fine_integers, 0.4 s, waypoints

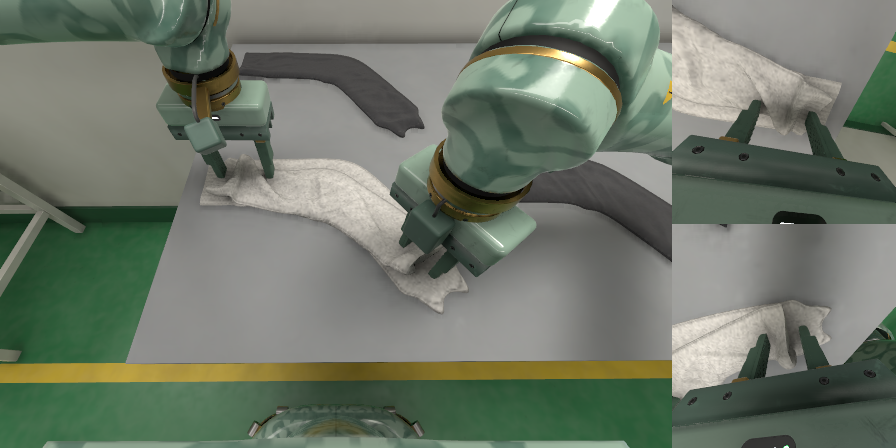R 391 -105 169, -1 1 -100, -80 -60 1, 40. L 524 132 168, 0 0 -100, 1 100 0, 60. Base. Head 0 60. Camera 257 0 471, 50 0 -87, 0 -100 0
39087,-10517,16920,-28070,14049,279,3985,52449,13233,16774,-143,-31389,0,6029,0,0,0,-7,10484

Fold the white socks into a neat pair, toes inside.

39084,-10521,16921,-28069,14051,280,3985,52363,13465,16563,-143,-31390,1,6828,2,4,-1,-7,10464
